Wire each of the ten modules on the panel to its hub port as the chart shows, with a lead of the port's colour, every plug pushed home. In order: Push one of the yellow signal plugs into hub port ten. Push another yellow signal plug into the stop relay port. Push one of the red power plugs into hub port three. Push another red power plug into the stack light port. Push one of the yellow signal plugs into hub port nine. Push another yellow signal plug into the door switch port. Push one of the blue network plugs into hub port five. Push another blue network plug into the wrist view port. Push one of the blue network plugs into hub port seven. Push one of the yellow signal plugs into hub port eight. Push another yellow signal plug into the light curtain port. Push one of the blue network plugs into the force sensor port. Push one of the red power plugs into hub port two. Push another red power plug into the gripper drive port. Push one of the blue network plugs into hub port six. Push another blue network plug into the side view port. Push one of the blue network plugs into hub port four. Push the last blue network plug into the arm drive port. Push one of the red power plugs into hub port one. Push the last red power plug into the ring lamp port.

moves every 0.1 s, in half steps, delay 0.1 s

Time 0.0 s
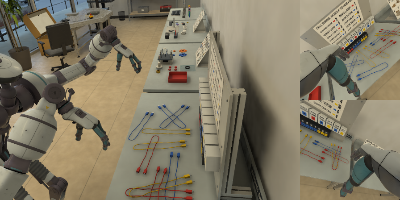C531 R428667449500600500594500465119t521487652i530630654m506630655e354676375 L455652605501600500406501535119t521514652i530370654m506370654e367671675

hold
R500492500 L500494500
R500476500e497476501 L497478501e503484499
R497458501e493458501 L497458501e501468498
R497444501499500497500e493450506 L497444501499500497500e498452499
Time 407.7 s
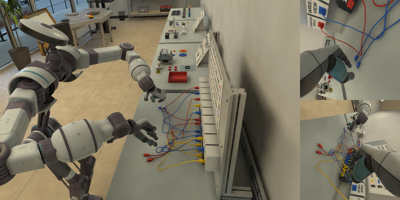C531 R494692476564577496513494599009t521537653i523579655m509554593e360646396 L499729631477579557403486481009t522463653i523422655m508445593e443655700

L520494513514478478500e522494475
L516492509511484481500e518494480
L510496507508490486500e513494486
L506496505506494492500
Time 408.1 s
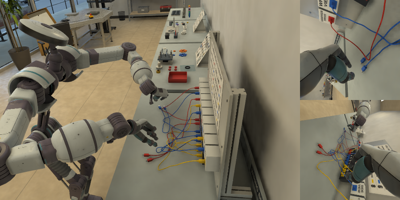C531 R494692476564577496513494599009t521537653i523579655m509554593e360646396 L503727634481577560406503466009t522463653i523422655m508445593e447654695

hold
hold
L500500500
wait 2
L499506502501500498500
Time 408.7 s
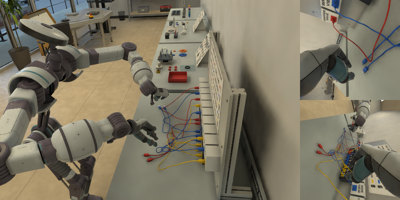C531 R494692476564577496513494599009t521537653i523579655m509554593e360646396 L504727635481577562407506465009t522463653i523422655m508445593e448653694

L498516504501502498500
L497532503
L496546505500504500500
L497554503500506500500e498518499
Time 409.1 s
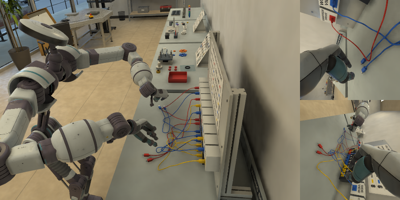C531 R494692476564577496513494599009t521537653i523579655m509554593e360646396 L504730635482576562406507465009t522463653i523422655m508445593e448655694

L497554503e499518497
L499544497e503518493
L501530492498502499500e504514491
L504518486
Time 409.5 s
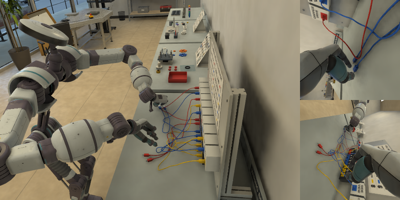C531 R494692476564577496513494599009t521537653i523579655m509554593e360646396 L503741636484576563406506468009t522463653i523422655m508445593e448659693

L504510486
L502506490500500500500
L502502495
L502502496
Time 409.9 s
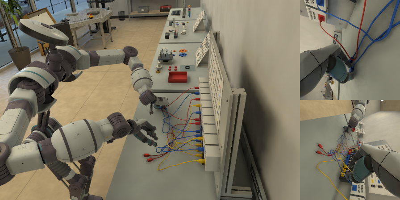C531 R494692476564577496513494599009t521537653i523579655m509554593e360646396 L504744633484576562405506468009t521462653i523422655m508445593e449661690

hold
hold
hold
Lt501497500i500503500
Lt501496500i500504500
